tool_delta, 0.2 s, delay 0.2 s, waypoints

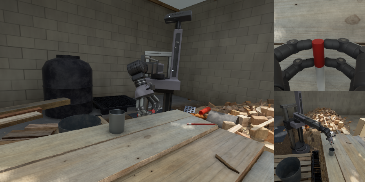R 81 231 643, 35 89 -27, -79 13 -60, 14, tips 18 -16 130, 18 13 130, -18 14 130, -18 -15 130. Camera 974, 1 18 98, 100 -5 0

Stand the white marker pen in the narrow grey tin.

R539531430500556496487t500503499i500494497m500493497r500507497
